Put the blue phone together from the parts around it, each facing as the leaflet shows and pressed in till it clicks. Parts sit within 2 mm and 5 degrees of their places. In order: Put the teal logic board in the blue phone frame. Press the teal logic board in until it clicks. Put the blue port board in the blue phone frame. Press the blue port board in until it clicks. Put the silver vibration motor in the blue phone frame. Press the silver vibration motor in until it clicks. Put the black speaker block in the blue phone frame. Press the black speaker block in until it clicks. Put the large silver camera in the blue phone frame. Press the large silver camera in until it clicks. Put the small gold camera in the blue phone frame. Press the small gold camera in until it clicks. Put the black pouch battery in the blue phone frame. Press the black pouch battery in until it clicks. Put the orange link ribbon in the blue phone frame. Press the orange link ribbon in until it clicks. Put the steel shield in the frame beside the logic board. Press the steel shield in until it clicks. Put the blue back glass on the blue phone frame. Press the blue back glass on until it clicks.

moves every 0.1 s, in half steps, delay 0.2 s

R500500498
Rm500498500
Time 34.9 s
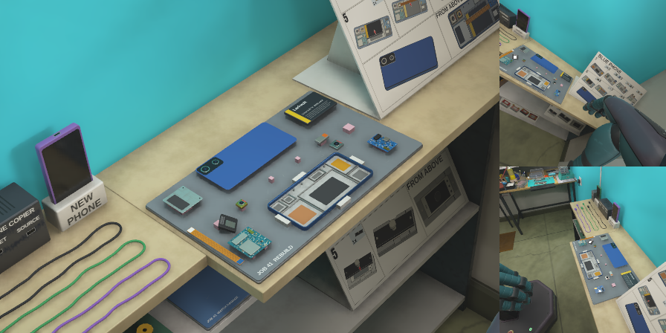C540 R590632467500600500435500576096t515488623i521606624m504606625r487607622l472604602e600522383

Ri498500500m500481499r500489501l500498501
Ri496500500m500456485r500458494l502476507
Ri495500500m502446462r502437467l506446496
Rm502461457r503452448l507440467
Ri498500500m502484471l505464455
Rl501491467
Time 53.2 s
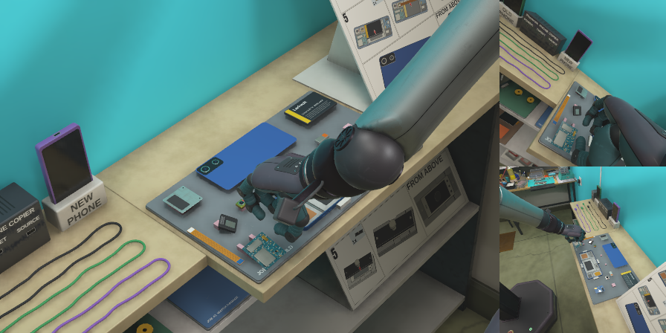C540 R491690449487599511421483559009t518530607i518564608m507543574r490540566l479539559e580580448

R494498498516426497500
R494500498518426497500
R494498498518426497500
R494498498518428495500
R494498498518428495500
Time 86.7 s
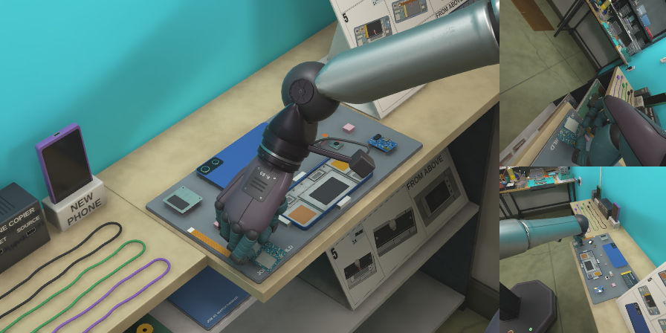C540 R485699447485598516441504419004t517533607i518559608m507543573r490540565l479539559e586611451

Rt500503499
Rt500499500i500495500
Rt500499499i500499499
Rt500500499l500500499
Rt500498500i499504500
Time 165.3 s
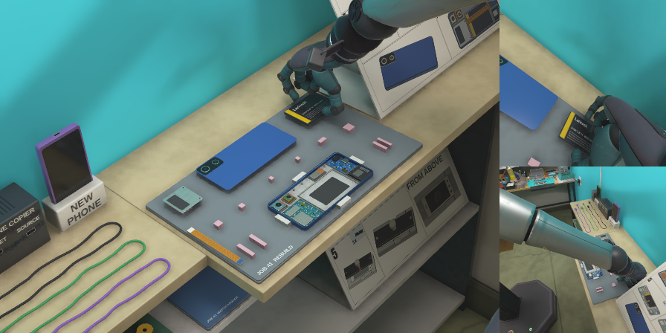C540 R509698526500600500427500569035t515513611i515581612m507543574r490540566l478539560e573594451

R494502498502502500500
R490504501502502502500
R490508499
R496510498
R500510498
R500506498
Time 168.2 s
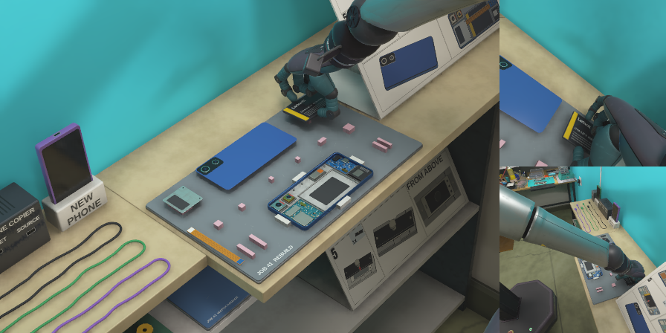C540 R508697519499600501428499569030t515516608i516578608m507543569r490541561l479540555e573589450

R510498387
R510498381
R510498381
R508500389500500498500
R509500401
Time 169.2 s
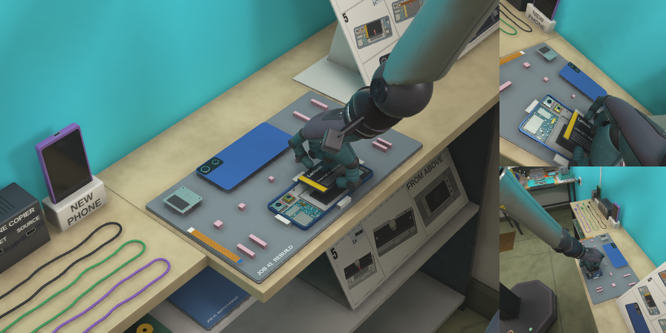C540 R512698478500600501428499569030t515516608i516578608m507543569r490541561l479540555e566566442

R502506492
hold
hold
hold
R500500500
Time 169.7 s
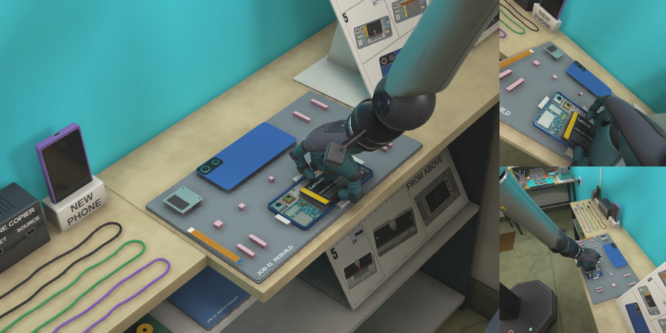C540 R512700477500600501428500569030t515516608i516578608m507543569r490541561l479540555e565567442

R500502500500502500500
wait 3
Rt500501500
Ri500499500
Rt500499502i500501502
Rt499498503i499502503
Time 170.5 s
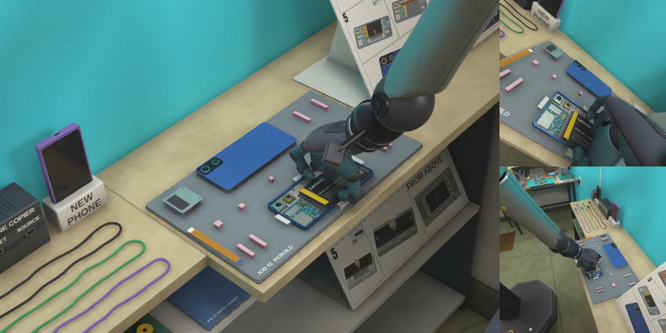C540 R512700477500600501429500570030t515516608i516578608m507543569r490541561l479540555e564568442

hold
hold
hold
R502500498t500497502
R504496498
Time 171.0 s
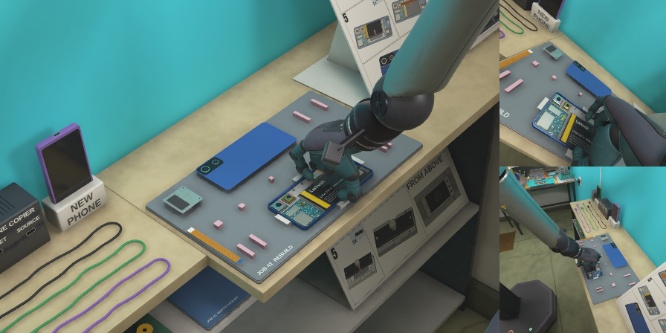C540 R512700477501600501429500570031t515516610i515580611m507543569r490541561l479540555e564567442

R504492498
R504486498t500497501
R504478496t500499499i500501501m500500501r500500501l500500501
R508472494498500498500m500500503r500500502l500500502
R519474487492500492500m500500504l501499503
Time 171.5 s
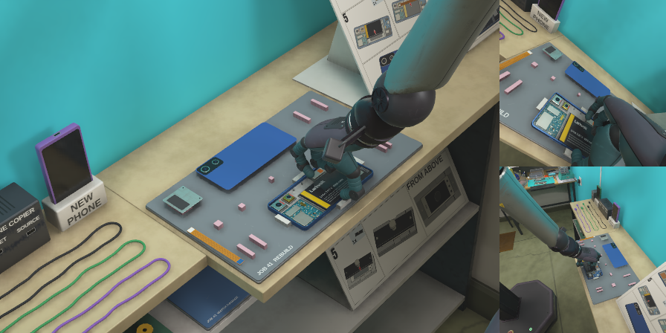C540 R513697476501600501429500570035t515513612i515581611m507543569r490541562l478540556e565565441

R531482482483500487500m500500504r500500502l501499503
R535490478481500483500r500500502
R533496480483500485500r500500502
R521498487489500489500
R512498493494500494500r500499501
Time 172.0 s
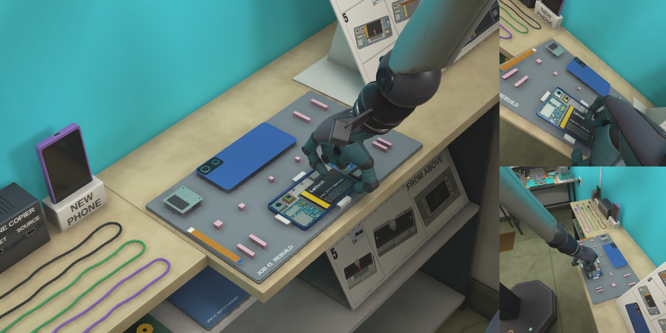C540 R519694473510599491429513569035t515513611i515581612m507543574r490541565l479539559e564559437

R504498496
hold
hold
R500504498t500497504i500503505
R500510498
R500514498i500502503
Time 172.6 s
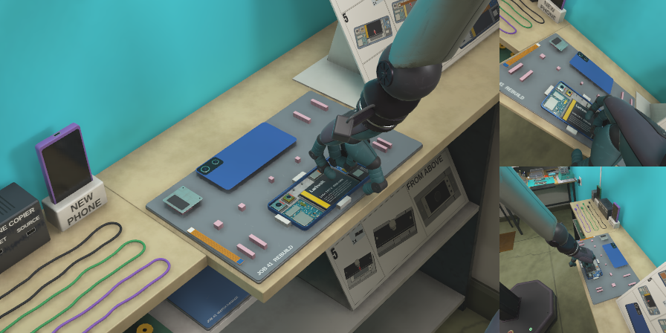C540 R520694472512599488430517569036t515512612i515582613m507543574r490540566l479539559e564559437

R502514498t500499501
R502512498
R502512498
R502512498
R502516498
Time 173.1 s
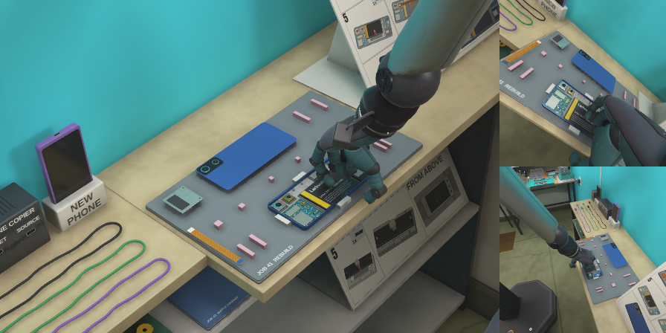C540 R520697472512599488429517569039t515510615i515584616m507543574r490540566l479539559e563561438

R504520496i500502501
R504522496
Ri499505502
Ri499506503
R508508492i499508504
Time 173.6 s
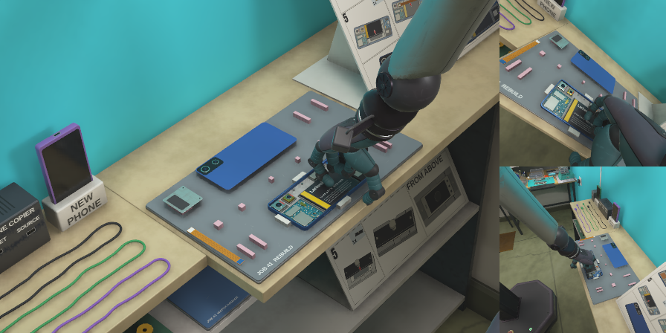C540 R519698473511599490429515569037t515509615i516580614m507543574r490540566l479539559e563562439

R508496492i499509504
R506486494i499509504
R504478496i499508503
R502480498i499507501
Ri500499499
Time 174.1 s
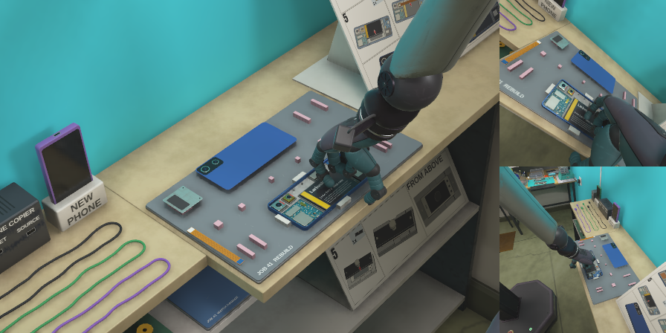C540 R520697472511599489429516569041t515509615i515586618m507543574r490540566l479539559e564560438

Ri501495498
hold
hold
R482500493502514500500t500503496i500494492
R461500488506530500500t501512491i501487491
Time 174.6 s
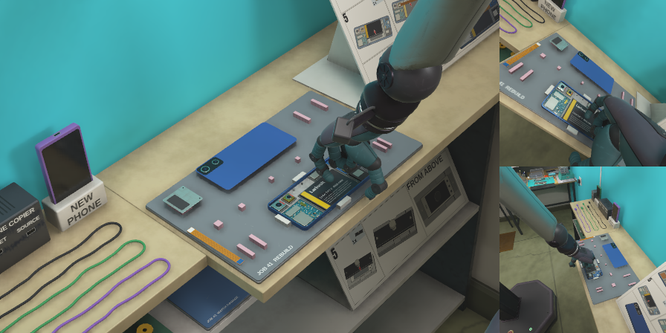C540 R520695472512599488430517569040t515509615i515585616m507543574r490540566l479539559e563559437

R441500483510546497500t502512492i502488493
R431498481512556497500t502509495i502490498
R429496482512558497500t501509499i501488500
R431496483512556497500t501508500i500495500
R433498483512556497500i501495500
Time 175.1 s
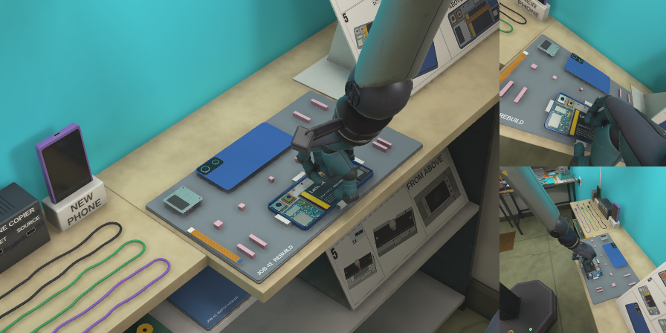C540 R508695468509599490456513589016t517524606i517567608m507543574r490540566l479539559e532558422

R433498483510554499500t500502500i500499500
R431496483510552501500t499496499i500496499m500500499r500500499l500500499
R429494486510554501500t500501500i500498500m500500501r500500501l500500501e375638296
R421494484512560501500t500503500r500500501l500500501e403674295
R411494480512568501500
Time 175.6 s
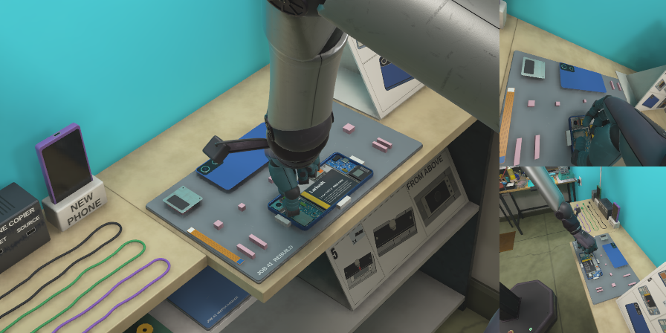C540 R495695465506600493492508599010t517528606i518562607m507543573r490540565l479539559e498575383

R407494477510570501500t500500499i500499500
R409496477510572501500t500501499i500497499m500500498r500500498l500500498
R417500478508570504500t501500500i500499500m499500500r500500499l501500500
R427508480508564504500t500502500i500498499m500500499r500500499l501500499
R447520485506550504500i500502500m500500501r500500501l500500501
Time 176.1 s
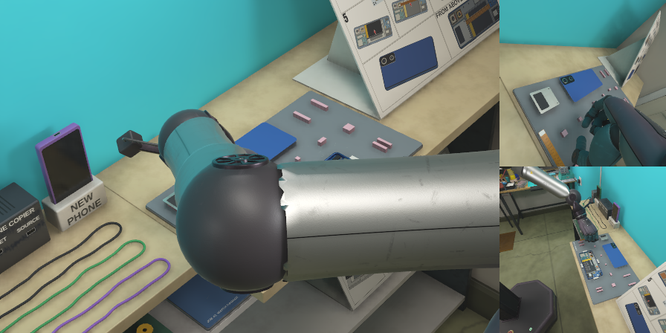C540 R474694460502600498543501591005t517531606i518560607m507543573r490540565l478539559e490608359

R467528490502532502500t500501500
R486520495500516502500
hold
hold
R502498500500500500500
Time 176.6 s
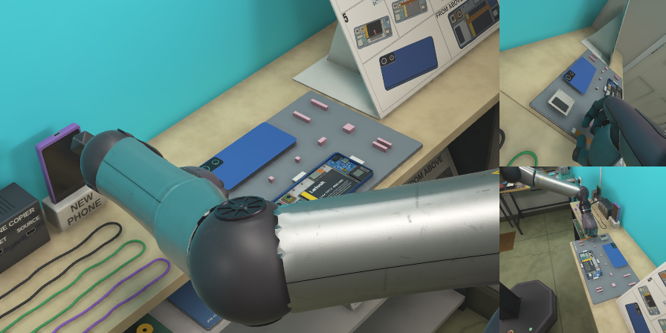C540 R464699458501600501567499574005t518533606i518561607m506543574r490540566l478539560e491616364

hold
hold
R504502502
R504506504
R504508506
R504508508
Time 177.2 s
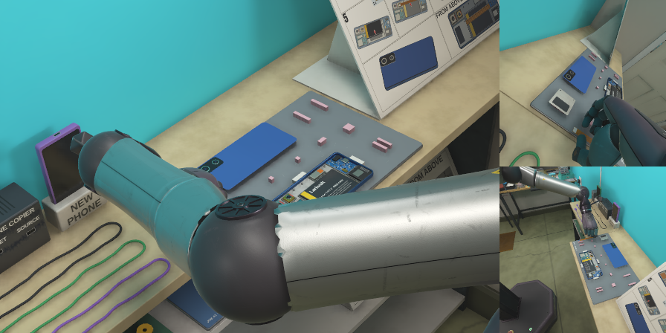C540 R464699458501600501567499574005t518533606i518562607m506543574r490540566l478539560e491616364

R506508508498502500500
R506508508
hold
hold
hold
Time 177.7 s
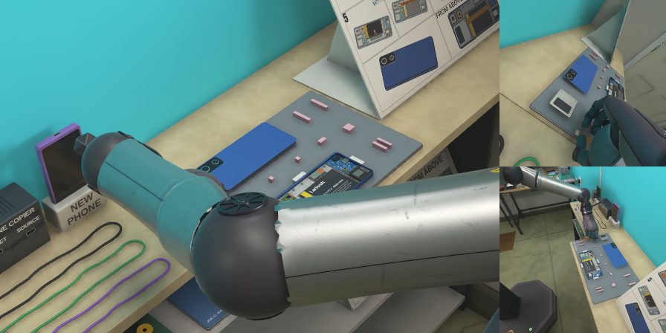C540 R465701460501600500568499573005t518533606i518562607m506543574r490540566l478539560e491617367

hold
hold
R504498500
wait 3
R502500500
R502502500502498502500
R502506498
R502506498
R502506498
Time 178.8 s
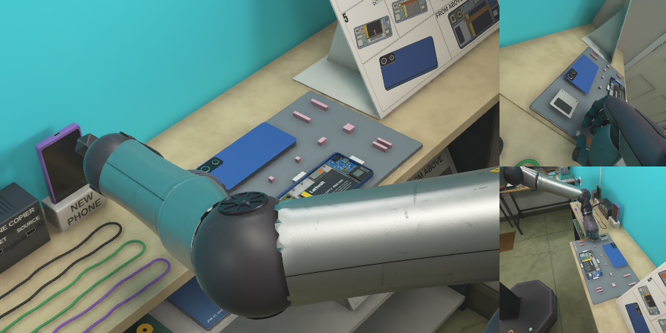C540 R465702460500600501567499574005t518533606i518562607m506543574r490540566l478539560e491618366

R504504500
R504502500
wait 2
R502500500
Ri500500501
hold
Ri499500501
hold
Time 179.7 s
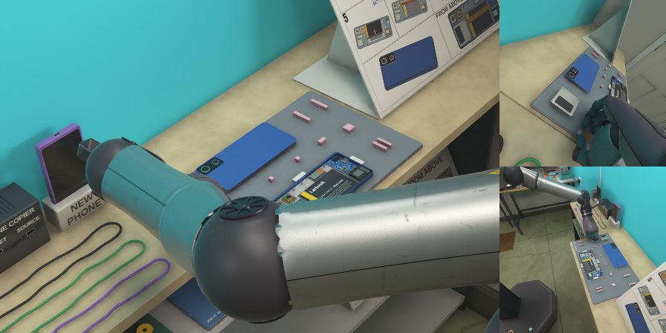C540 R465703460500600501567499574005t518533606i518561608m506543574r490540566l478539560e491618366

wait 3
R502498500
hold
hold
R504498500498500502500
R504496500496500504500
R504496502496502504500
R506498502496504502500
R506498504498506502500
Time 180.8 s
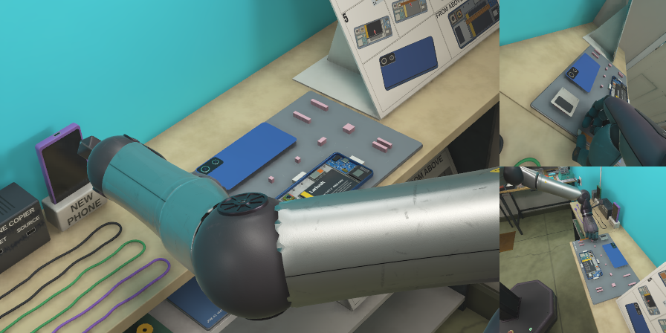C540 R465703460498600499568502574005t518533606i518561608m506543574r490540566l478539560e491617366

R508498504500506500500
R508498506500508500500
R510498507500510500500
R510498507500510500500
R510498507500510500500e503512514
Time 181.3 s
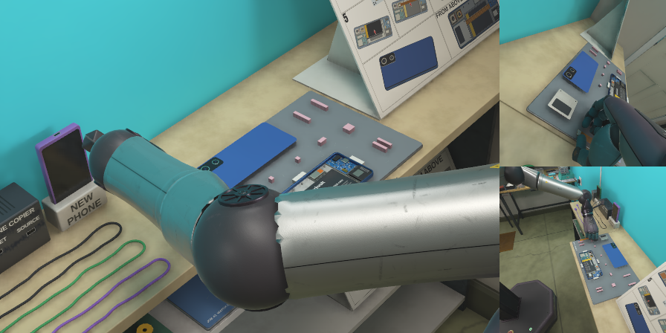C540 R466703461498600499572502569005t518533606i518561608m506543574r490540566l478539560e491617369

R508498506500508500500
hold
R502498500
R500496496502502498500
R500494494
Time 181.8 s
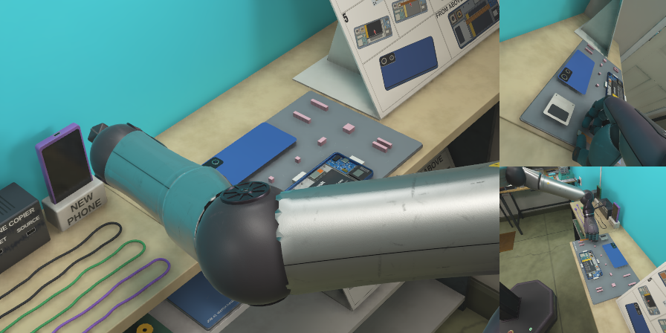C540 R467703462498600499575502566005t518533606i518561608m506543574r490540566l478539560e492618371

R500492494504500498500
R500492496502500498500
hold
hold
hold
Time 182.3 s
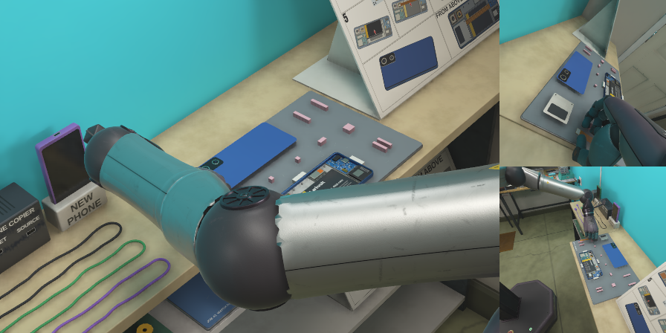C540 R466701461500600501575500566005t518533606i518561608m506543574r490540566l478539560e492619370

R502500502500502500500
R502502502500504500500
R502506502
R504508500
R504506500500502500500
R502504500
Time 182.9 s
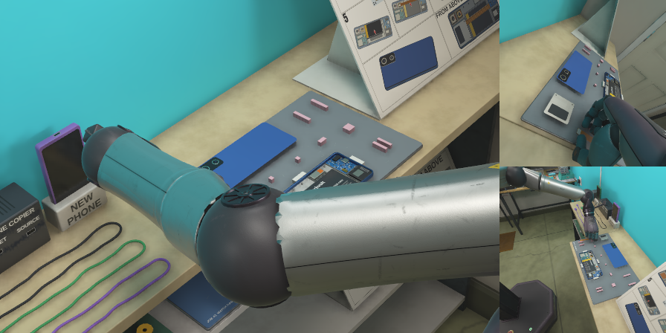C540 R466702461500600501577499564005t518533606i518561608m506543574r490540566l478539560e492620371

R502502500
hold
hold
Rt500505500i501495500
hold
hold
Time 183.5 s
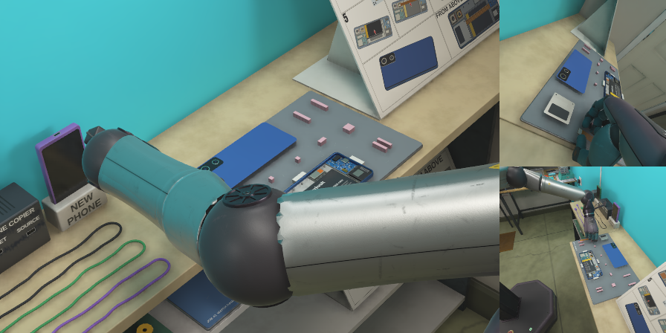C540 R467703461500600501577499564003t518534606i518560608m506543574r490540566l478539560e492620371

Ri500495500
Rt500497500i500495500
Rt500498499i500499499m500500499r500500499l501500499
Rt500500499m500500497r500500497l501500498
Rt500502499i500498499l501500497
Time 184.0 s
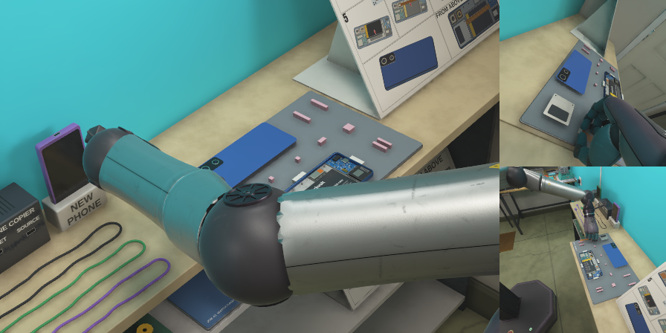C540 R467703462500600501577499563000t518535606i519556607m506543574r490540566l479539559e492620372

Rt500502500m500500497r500500497
Rm500500497r500501498l500501498
R502498498r500501498
R502496498m500501498l500501499
R502490498
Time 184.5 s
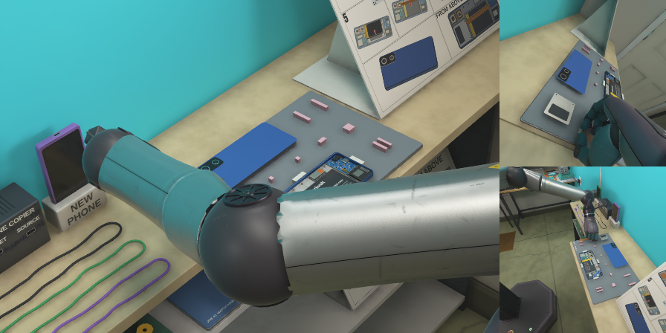C540 R466703461500600501577499564000t518536606i519556607m507543569r490541562l479540556e492620371

R502484500
R504480500
R504480500
R504480500
R502480500
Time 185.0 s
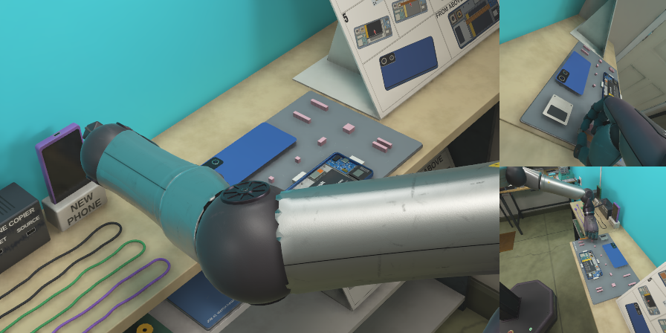C540 R466700461500600501577499564000t518536606i519555608m507544568r490541561l479540555e492618370

R502484500
hold
hold
hold
R518496503500482500500
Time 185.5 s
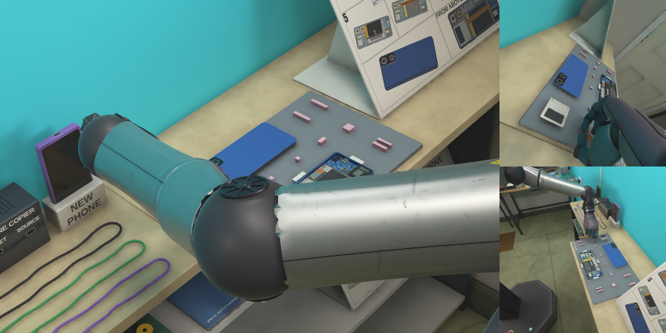C540 R466698461500600501577499564000t518536606i519555608m507544568r490541561l479540555e491616370

R532494508500464500500
R545494510500448500500
R547494512500444502500e496468456
R549498512500442502500e496464468
R549498514500440502500e497446486
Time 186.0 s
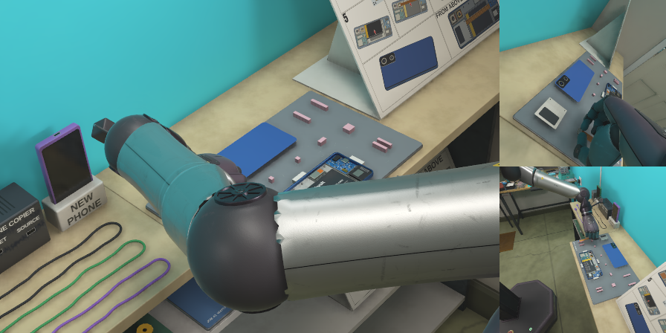C540 R473697463500600500554500584000t518536606i519555608m507544568r490541561l479540555e491612363

R551498513502440500500e499428512
R551498511502440500500e504400542
R551500511502440500500e516374583
R553502511500440500500
R551498511500442500500
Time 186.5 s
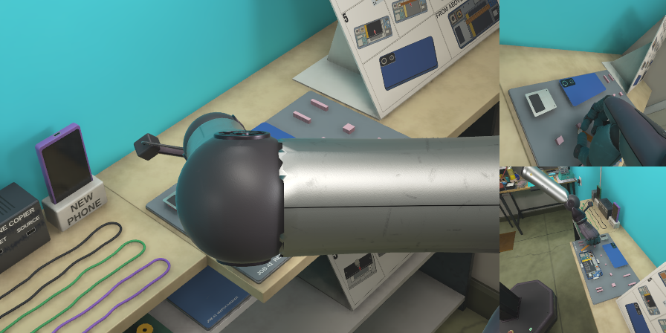C540 R484698466499600500510500599000t518536606i519555608m507544568r490541561l479540555e491593368

R547496512500442500500e619358708
R543494512502440502500e642396701
R541492512502438504500
R541494510500438504500
R543496510498438504500
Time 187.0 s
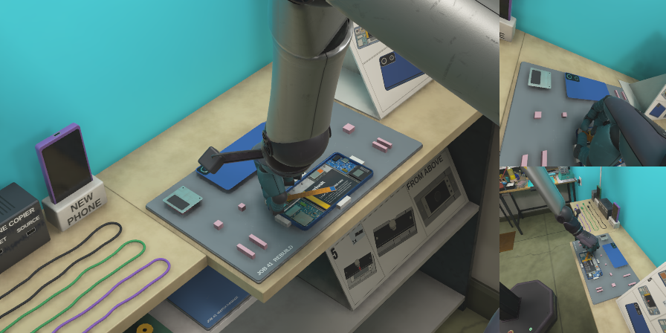C540 R494697469500600500470500595000t518536606i519555608m507544568r490541561l479540555e515565410

R545502512498440504500
R547506512498442504500
R539516510500454502500
R528522505500468502500
R514520501
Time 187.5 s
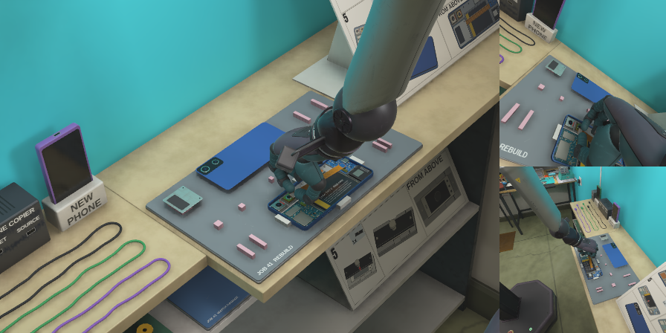C540 R503697472498600500432499573000t518536606i519555608m507544568r490541561l479540555e546563435

R508512498
hold
hold
hold
hold
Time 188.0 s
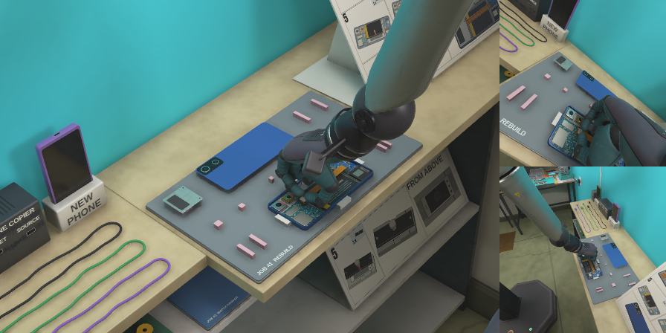C540 R504700472498600500427498568000t518536606i519555608m507544568r490541561l479540555e552566438

hold
R502502498
hold
R500502498
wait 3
R502500500498500500500
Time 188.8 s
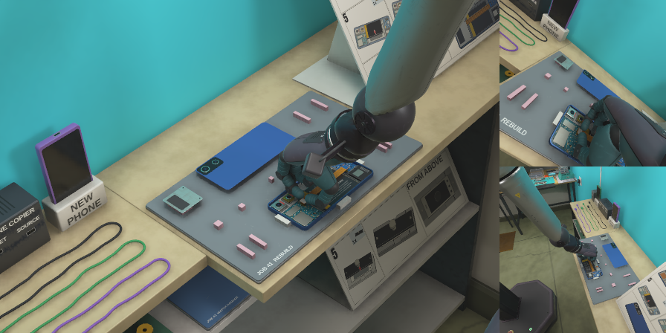C540 R504701472498600500427499568000t518536606i519555608m507544568r490541561l479540555e552567439

R500502498
hold
hold
hold
hold
Rt500501500i500499500
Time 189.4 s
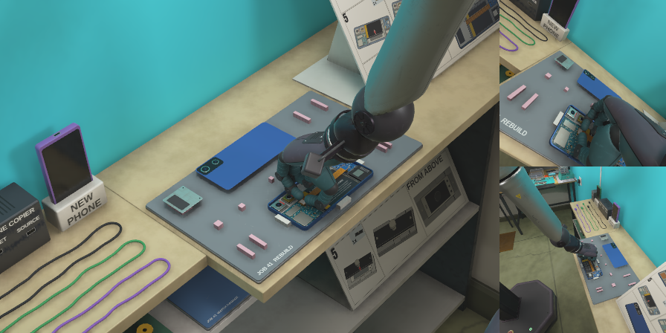C540 R504701472498600499427499568000t518536606i519555608m507544568r490541561l479540555e552567439

R502500500t500499500i500501500
Rt500496500i500503500
Ri499504500
R502498498t500498500i499505500m500500501r500500501l500500501
Rm500500502r500500502
R502494498
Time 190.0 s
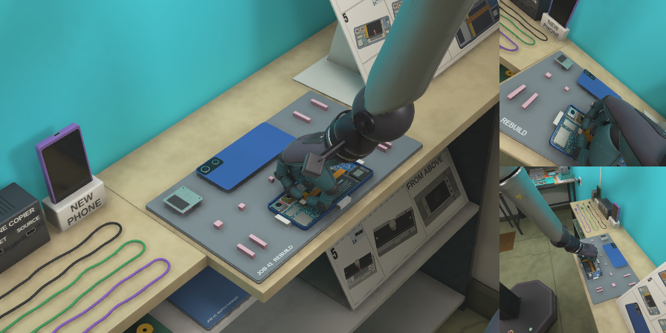C540 R504701472498600499427499568004t517533606i518560607m507544569r490541562l478540556e552567439

R500492500l500499501
R500488500m500500501
R502484498m500500502r500500501l500500501
R504476498500500498500r500500502l501500502
R508468500498500498500m500500502
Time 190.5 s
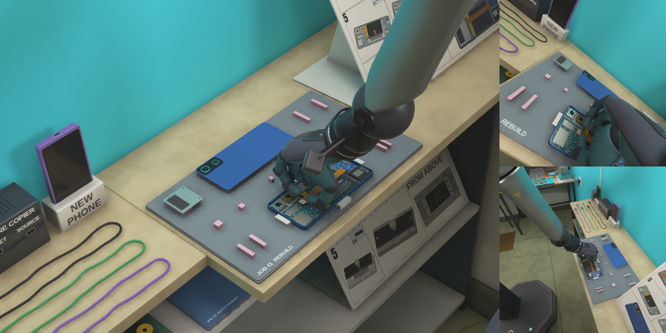C540 R504700472498600499427499568005t517533606i518561608m507544571r490541563l478540557e553566438

R524470505496500492500m500500502r500500502
R544478508491500488500l500499501
R559486513489500485500m500500502
R563494513487500485500
R557496511487500487500
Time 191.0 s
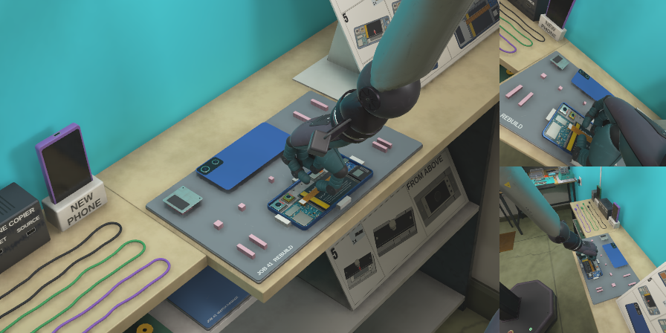C540 R512694474506600494427508568005t517533606i518561608m507544574r490541566l479539560e558560437

R547498510489500489500
R528498507
R514498501498500496500
R504500498
hold
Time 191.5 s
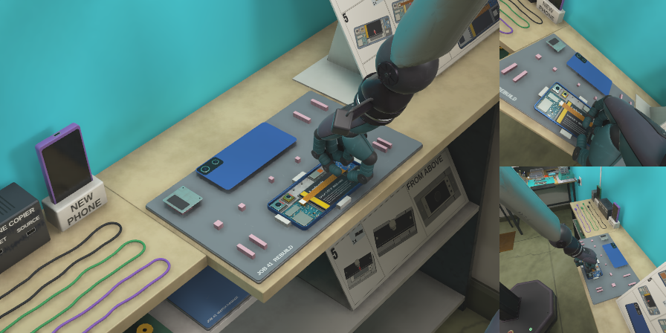C540 R520694475512599488428517567005t517533606i518561608m507544574r490541566l479539560e565560438

hold
R496504492t500493500i499506500
R491508488t499484502i498518501
R491508488t497481509i498519507
R496506494t496485508
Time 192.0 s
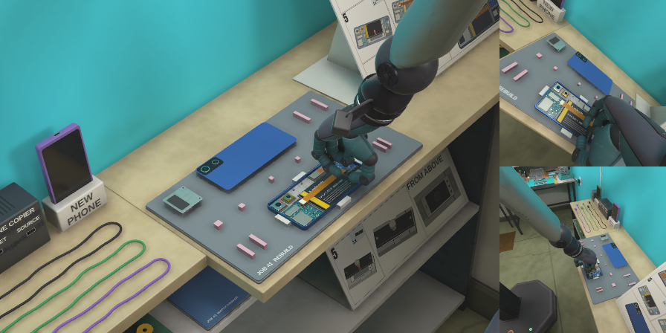C540 R519695474513599488428517567022t517522608i516574609m507544575r490541566l479539560e564560438

R498506496t497491506i499507506
R500508498
R502510498
R502512498t502500500
R504514498
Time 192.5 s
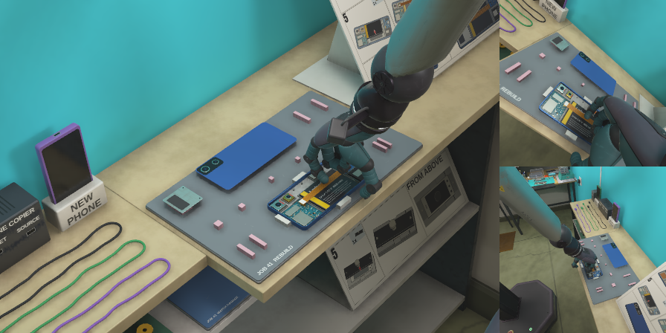C540 R518697474512599489428517567039t514509616i515583616m507544575r490541566l479539560e562561438

R504518498
R504522496i500503501
R506524496
R506522494i500505503
R508518494i499507504
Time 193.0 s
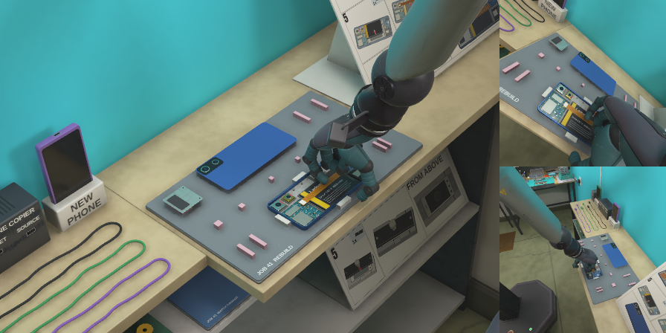C540 R517698475511599490428515568038t515510615i516580614m507544575r490541566l479539560e561563439

R508508492i499508504
R508498492i499510504
R506488494i499510504
R504480496i499509503
R502482498i499508502
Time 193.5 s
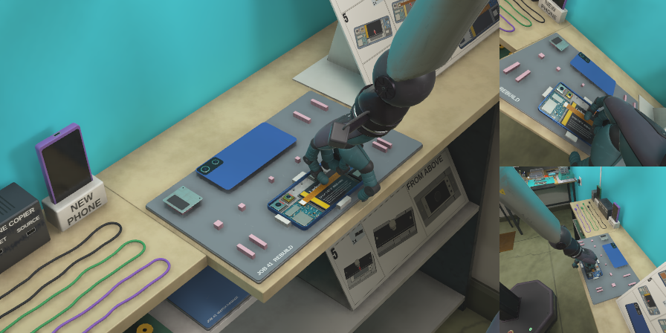C540 R518697474511599489428516567039t515510615i515583617m507544575r490541566l479539560e562562439

Ri500500499
Ri500495498
Ri501495498
Ri500497499
hold
